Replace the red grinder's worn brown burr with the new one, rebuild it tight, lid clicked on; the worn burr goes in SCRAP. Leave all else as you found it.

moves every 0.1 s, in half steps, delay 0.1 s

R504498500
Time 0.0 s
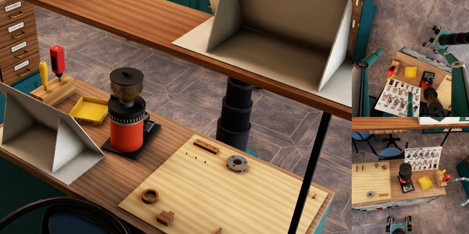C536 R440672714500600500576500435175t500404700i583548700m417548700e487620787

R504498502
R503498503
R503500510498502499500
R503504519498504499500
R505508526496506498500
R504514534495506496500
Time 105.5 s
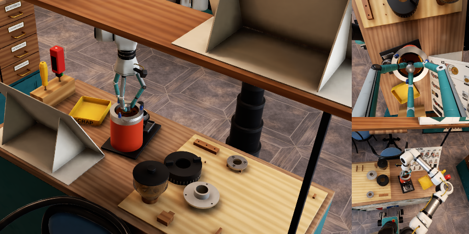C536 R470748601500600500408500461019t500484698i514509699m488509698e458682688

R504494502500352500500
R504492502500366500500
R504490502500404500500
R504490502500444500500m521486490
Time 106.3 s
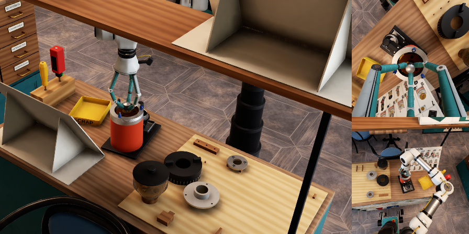C536 R470747601500600500477500403019t500484698i514509699m487508698e458681689

hold
R506474500500504500500
R511454500500510500500
R526446500500530500500
R543456500500554500500
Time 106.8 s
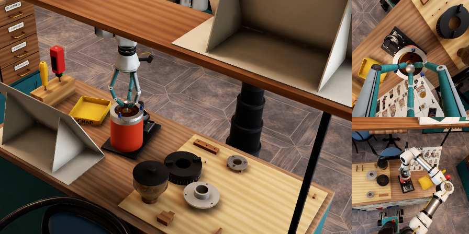C536 R471742601500600500472500404019t500484698i514509699m487508698e458679688

R566472501500586500500
R584486501500612500500m521485490e503494482
R594494501500626500500e503496482
R597498500500628500500e504498474
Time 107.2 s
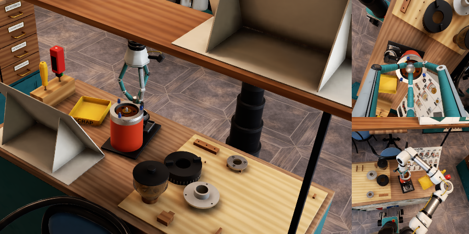C536 R480739601500600500435500424019t500484698i514508699m487508698e458678687

R586504500500612500500e505502478
R573514501500598500500e503506482
R566532501500590500500
R570554503501594498500
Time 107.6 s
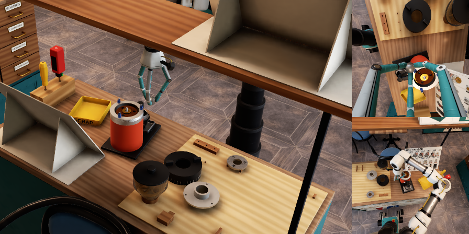C536 R494741601499600500402499480019t500484698i513508699m487508698e459678681

R579574502501606498500
R588588501500618500500
R588594501500616500500
R579596502498604499500
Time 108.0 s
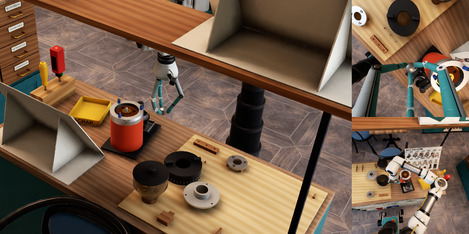C536 R506754601500600501407500537019t500484698i513508699m487508698e460685676

R559596502498578499500
R538594502498552499500
R521584502
R510574502500512500500
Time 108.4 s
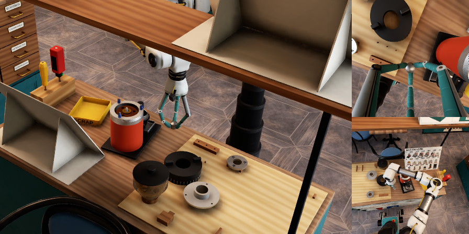C536 R513769601500600500426500567019t500484698i513508699m487508698e462692673

R506566500
R504562502
R504560500
R502558501
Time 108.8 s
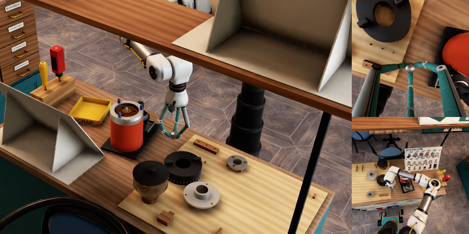C536 R513780601500600500427500568019t500484698i513508699m487508698e463697673

R502554501e506520502
R502548501e504514502
R502532501e504510502
hold
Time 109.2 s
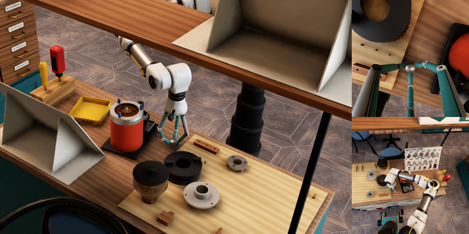C536 R513788601500600500427500568019t500484698i513508699m487508698e464700673

Ri477484489m520485491
hold
hold
hold
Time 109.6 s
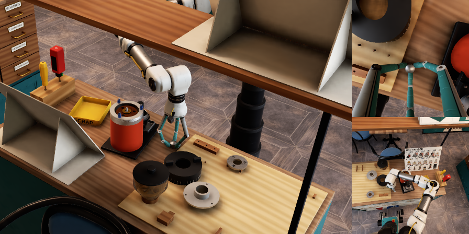C536 R513789601500600500427500568019t500483698i513508699m487507698e464701673

hold
hold
R502500501
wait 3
Rt500509497i489492495m511493496
Rt500501500i500500501m501500500
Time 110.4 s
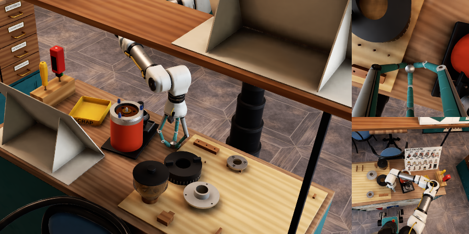C536 R513789601500600500427500568022t500482699i515509699m486508699e464701673

Rt500499500i501500500m499500500
Rt500499500i501501500m499501500
Rt500498500i501501500m498501500
Rt500498500i502501500m498501500
Rt500491500i509505500m492505500
Rt500485500i514507500m487508500
Rt500482501i516509501m484509501
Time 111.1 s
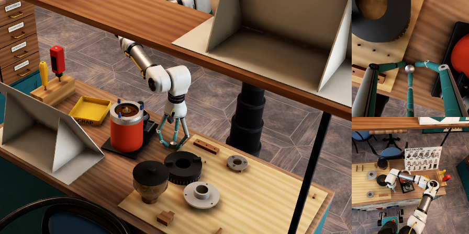C536 R513789601500600500427500568040t500475698i524514699m477513699e464701673

Rt500474502i516509501m484509501
R508498497t500469501i513507500m487508500
Rt500466501m492505500
Rt500465501i504502500
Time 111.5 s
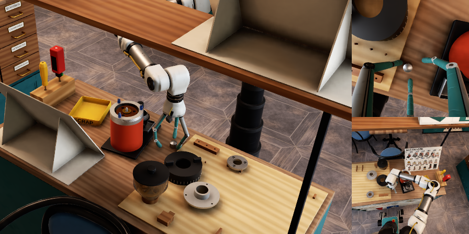C536 R512789602500600500427500568076t500461698i541524699m459524699e463701673

Rt500469501
Rt500474500
hold
hold
Rt500478500
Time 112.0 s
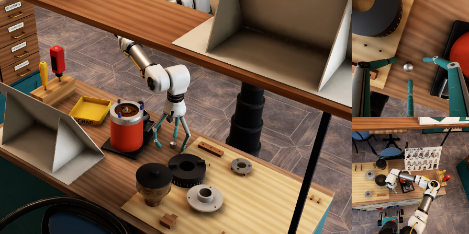C536 R512789602500600500427500568085t500450699i542524700m458524700e464701673

R509486493t500479500
R509464493
R512434492
R513410494t500485499
R504396500t500515501
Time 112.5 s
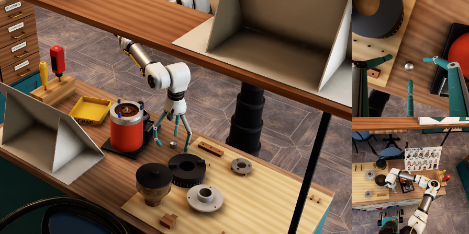C536 R513785601501600500427501568098t500431699i542524700m458524700e463699673

R498390506499502502500t500519501
R487380512500504500500t500515500
R472368521502506501500
R460362529502508501500
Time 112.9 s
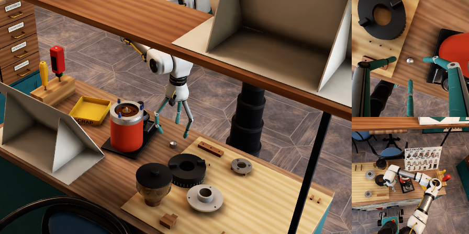C536 R513766601500600499428500569086t500450700i542524700m458524700e461690675

R455366531502510501500t500501500e482436551
R454384533500510500500
R457410532502510501500
R445434540502514501500
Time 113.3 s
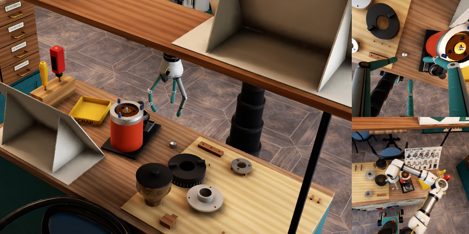C536 R506748606500600500431500572085t500451700i542524700m458524700e459682680

R423454553502518501500
R397468568500524500500
R378474582500526500500
R368478591500528500500
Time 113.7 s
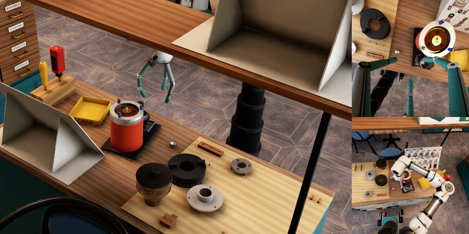C536 R493739614500600500439500579085t500451700i542524700m458524700e457679698

R363480593502530501500
R362480595502530501500e514490631
R363480593502530501500
R363480593499530502500
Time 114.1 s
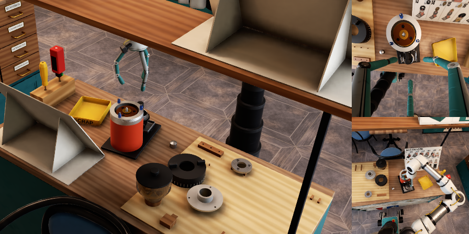C536 R474737627500600500450500587085t500451700i542524700m458524700e458678713

R363480593499530502500
R360480595501530503500
R360480595502530501500
R362480595502530501500
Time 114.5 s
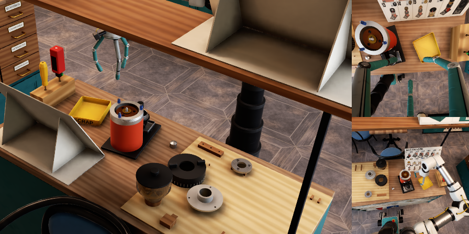C536 R452734641500600500465501594085t500451700i542524700m458524700e461677729

R362480595501532503500
R362480595501532503500
R362480595501530503500
R360484595499530502500
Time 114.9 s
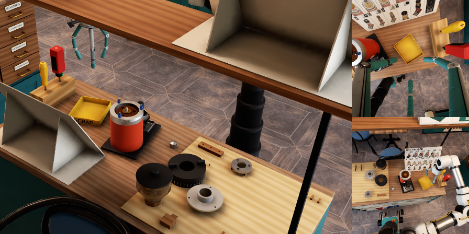C536 R427731658501600500483500599085t500451700i542524700m458524700e464677737

R360488595499530502500
R368490591501530503500
R382494584501526503500
R407498566501520503500
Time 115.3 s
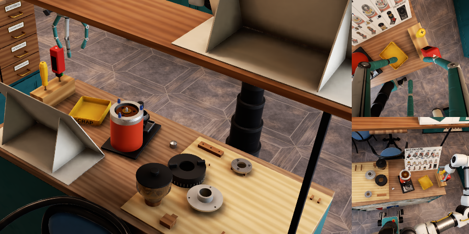C536 R405730673501600500499500600085t500451700i542524700m458524700e464677736

R434502545501514503500
R463504528501510503500
hold
hold
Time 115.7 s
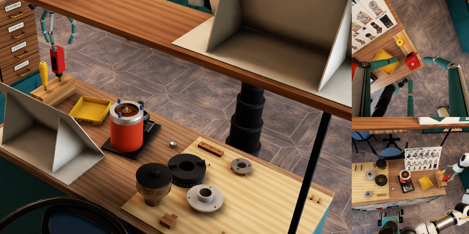C536 R394730680501600500507500600085t500451700i542524700m458524700e463676734

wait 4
R504496500
hold
R505494498
hold
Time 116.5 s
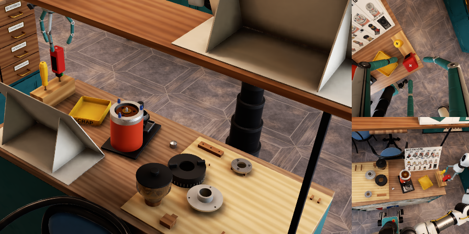C536 R393730680500600500508500600085t500451700i542524700m458524700e463676734

hold
hold
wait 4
R504516502500496500500t500505500i496498500m504497500
R504538502500494500500e500504504
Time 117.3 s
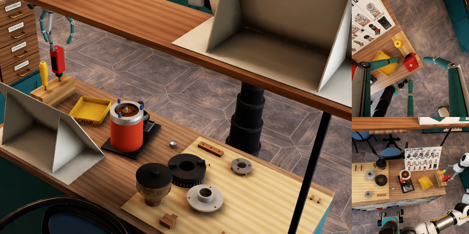C536 R393730680500600500508500600084t500451700i542524700m458524700e463676734

R504566502500492500500t500505500i496498500m504498500e503510510
R504586502500492500500t500504499i495497499m505497499e503512510
R504598502t500512498i485492497m515492497
R503602503t500500501i499500500m500501500
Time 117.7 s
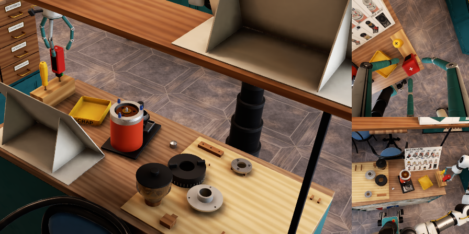C536 R393741680500600501504499600069t500459699i536521699m465520699e464678736

R504602502499498502500t500496501m495503501
R504598502
R504584502
R504564502i501500500
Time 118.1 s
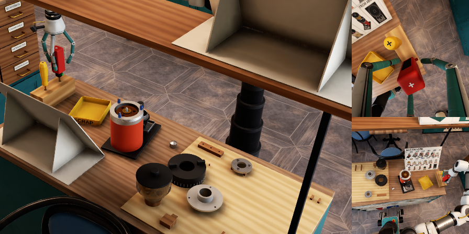C536 R393757680500600501503499600071t500458700i536521699m464521699e464681736

R504538500
R504518500
hold
hold
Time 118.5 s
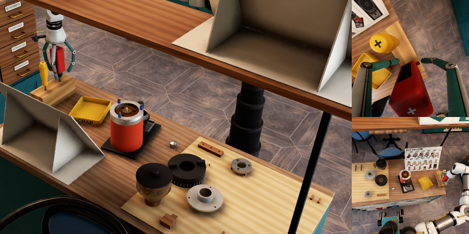C536 R393764680500600500502500600072t500458700i536521699m464521699e464682736

hold
hold
R504496502t500506500i495497500m505497500
Rt500511500i490494500m509494500
Rt500512500i490494500m510494500
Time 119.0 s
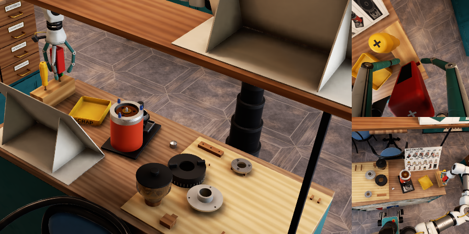C536 R393764680500600500502500600060t500464700i532518700m468518699e464682736

Rt500512500i495497500m510494500
Rt500512500i502501500m510494500
Rt500501499i496498499m501499499
Rt500502498i488493497m505497498
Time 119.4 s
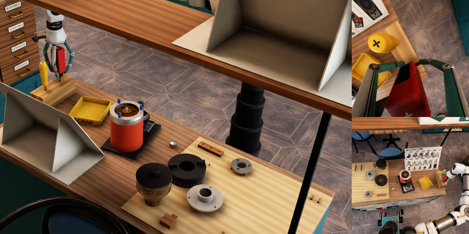C536 R393764680499600500502500600042t500477700i530517700m479512700e464682736

Rt500506497i481489495m511494496
Rt500510497i482490495m513493496
Rt500510497i487492496m513492495
Rt500511497i487493496m514490495
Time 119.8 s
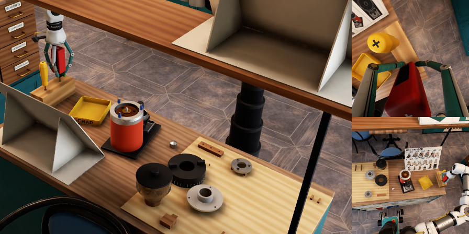C536 R393764680499600500502500600032t500478697i520511697m481512698e464682736

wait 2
Rm513489495
hold
R505492498
hold
Rt500504499i493497498m507492497
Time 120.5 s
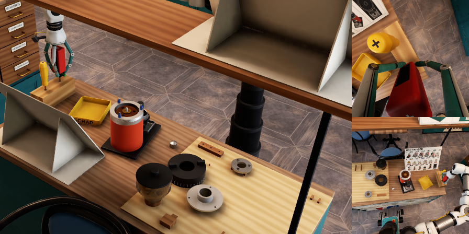C536 R393764681499600501502499600031t500478697i520511697m481512698e464682736

Rt500506499i491496498m509491497
Rt500508498i489494497m511490496
Rt500510497i487493496m513489495
hold
Rt500508498i491495497m510491496
Rt500502499i497498499m504497499
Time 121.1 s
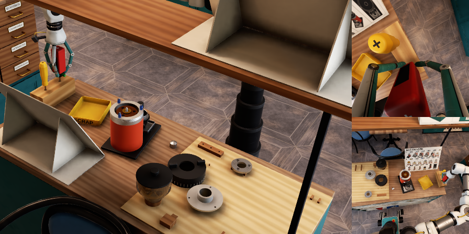C536 R393764680499600501502499600032t500478698i519512697m481511698e464682736

Rt500499500i501500500m499500500
Rt500498500i501501500m499501500
Rt500498500i501501500m498500500
Rt500498500i502501500m498500500
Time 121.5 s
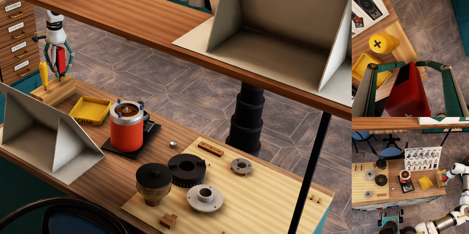C536 R393764680499600500502500600037t500475698i521513698m479513698e464682736

Rt500494500i505503500m494503500
Rt500487501i511506501m487507500
Ri510505501m488507500
Rt500493501i507503501m493503501
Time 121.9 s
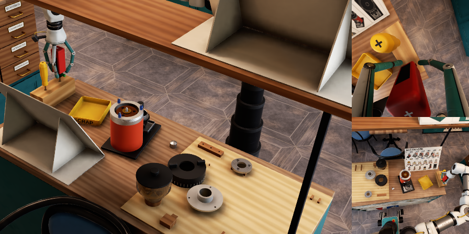C536 R393763680499600500502500600061t500463699i531518699m467519699e464682736

Ri503501501
R504496502m500500501
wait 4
R504498502
hold
R503500503
hold
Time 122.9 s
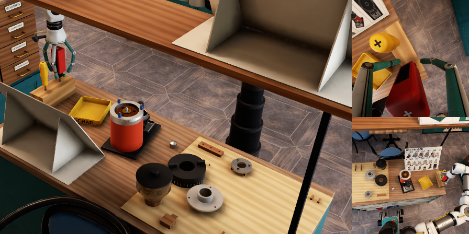C536 R393764680500600500502500600066t500461699i534519700m465520700e464682736

hold
hold
R504474500t500497500i502502500m498501500
R504454500500498500500t500491500i507504500m493504500
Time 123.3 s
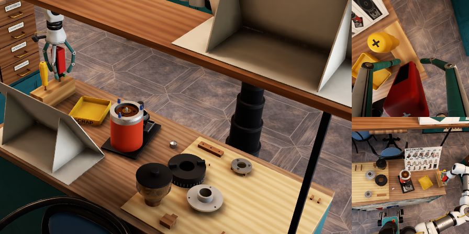C536 R393764681500600500502500600067t500460699i534520700m465520700e464682736

R503434499500490500500
R504430500500480500500
R502442501500458500500
R504458502500438500500
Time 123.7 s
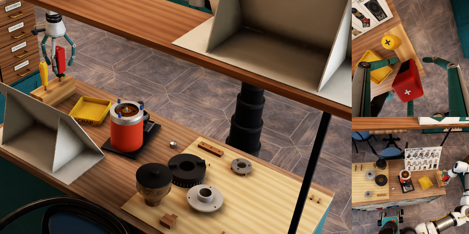C536 R393755681500600500496500600082t500452699i541523700m459524700e464680737

R504470502500422500500
R503476499500414500500
R504478500500412500500
R504480500500412500500
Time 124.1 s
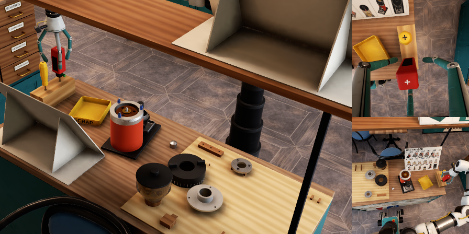C536 R393750681500600500452500588082t500452699i541523700m459524700e464680737

R504480502500414500500
R503482503497420503500
R501486509484438513500
R500490517466460525500
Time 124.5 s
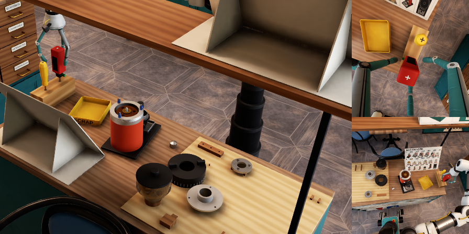C536 R393748680499600498419500559082t500452699i541523700m459524700e465679738

R498494527449480535500
R501496530436492541500e593484650
R505500526426498544500e605492646
R510506519422500544500
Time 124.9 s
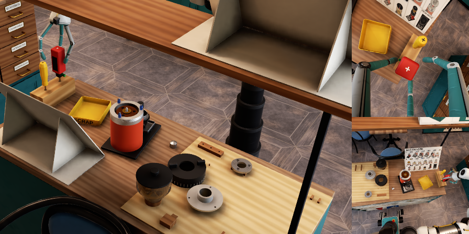C536 R391747682480593469414499551082t500452699i541523700m459524700e477677759

R510512517421502546500
R510516517422502544500
R508518518430504541500
R505518515441504534500
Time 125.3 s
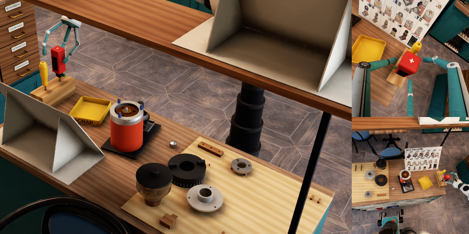C536 R391747682462566436414500550082t500452699i541523700m459524700e494682776

R503516508461504523500
R504508500
hold
hold
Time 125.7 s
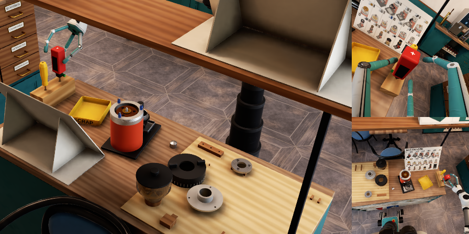C536 R391748683455551426415500552082t500452699i541523700m459524700e501694780

hold
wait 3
R503498499
R502498496
hold
